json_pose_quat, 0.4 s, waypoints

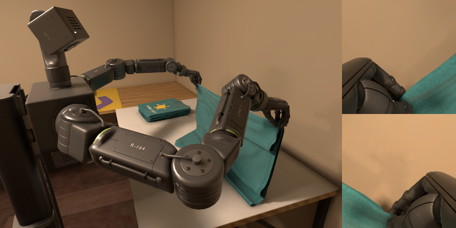R 637 -332 305, 37 -8 -93, 91 -18 37, 0, tips 12 32 105, 18 44 106, 6 45 106, -11 39 103, -23 40 92. L 758 291 282, 37 -8 -93, -91 18 -38, 0, tips 14 -32 105, 18 -45 106, 7 -44 106, -10 -39 102, -23 -40 92. Base. Camera 57 -748 601, 41 83 -37, 89 -46 -5
{"right": {"position": [0.637, -0.332, 0.305], "rotation": [0.148, 0.760, 0.622, 0.120], "gripper": 0.000, "thumb": [0.012, 0.032, 0.105], "index": [0.018, 0.044, 0.106], "middle": [0.006, 0.045, 0.106], "ring": [-0.011, 0.039, 0.103], "little": [-0.023, 0.040, 0.092]}, "left": {"position": [0.758, 0.291, 0.282], "rotation": [0.120, -0.624, 0.757, -0.149], "gripper": 0.000, "thumb": [0.014, -0.032, 0.105], "index": [0.018, -0.045, 0.106], "middle": [0.007, -0.044, 0.106], "ring": [-0.010, -0.039, 0.102], "little": [-0.023, -0.040, 0.092]}, "base": [0.000, 0.000, 0.000]}

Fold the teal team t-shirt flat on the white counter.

{"right": {"position": [0.667, -0.337, 0.280], "rotation": [0.160, 0.757, 0.620, 0.132], "thumb": [0.017, 0.067, 0.086], "index": [0.015, 0.025, 0.097], "middle": [0.004, 0.033, 0.100], "ring": [-0.011, 0.039, 0.102], "little": [-0.024, 0.041, 0.092]}, "left": {"position": [0.780, 0.288, 0.256], "rotation": [0.134, -0.622, 0.755, -0.160], "thumb": [0.017, -0.066, 0.087], "index": [0.016, -0.026, 0.097], "middle": [0.004, -0.033, 0.101], "ring": [-0.010, -0.038, 0.102]}}
